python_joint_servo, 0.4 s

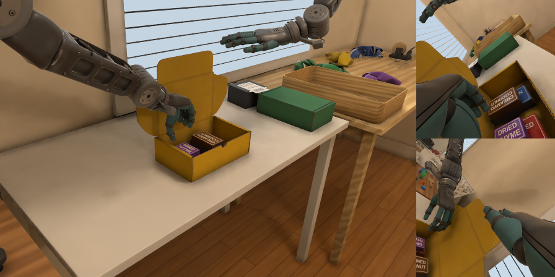R joints -57 82 -44 134 72 45 -72, 101 -189 1000, 45 21 -87, 50 74 44, 29, tips 55 104 74, 27 143 97, 4 153 102, -18 145 98. L joints 14 54 -92 113 -10 -9 20, 143 60 855, 12 -24 -96, -8 96 -25, 53, tips 15 -13 124, 21 -81 125, 4 -80 125, -13 -81 122. Torso joints 637. Base. Camera -450 680 1271, 56 -69 -46, -77 -64 4
right.servo_j([-0.993, 1.428, -0.770, 2.347, 1.254, 0.779, -1.261])
right.gripper.move(0.029)
right.move_thumb(0.055, 0.104, 0.074)
right.move_index(0.027, 0.143, 0.097)
right.move_middle(0.004, 0.153, 0.102)
right.move_ring(-0.018, 0.145, 0.098)
left.servo_j([0.238, 0.951, -1.606, 1.980, -0.183, -0.150, 0.351])
left.gripper.move(0.053)
left.move_thumb(0.015, -0.013, 0.124)
left.move_index(0.021, -0.081, 0.125)
left.move_middle(0.004, -0.080, 0.125)
left.move_ring(-0.013, -0.081, 0.122)
torso.move(0.637)
base.move(0.000, 0.000, 0.000)

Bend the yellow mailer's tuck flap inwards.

right.servo_j([-0.847, 1.147, -0.932, 2.411, 1.486, 0.822, -1.501])
right.gripper.move(0.030)
left.servo_j([-0.267, 0.932, -1.063, 1.877, -0.268, 0.203, 0.338])
left.gripper.move(0.052)
left.move_index(0.021, -0.080, 0.125)
left.move_middle(0.003, -0.080, 0.125)
left.move_ring(-0.013, -0.080, 0.122)
torso.move(0.636)
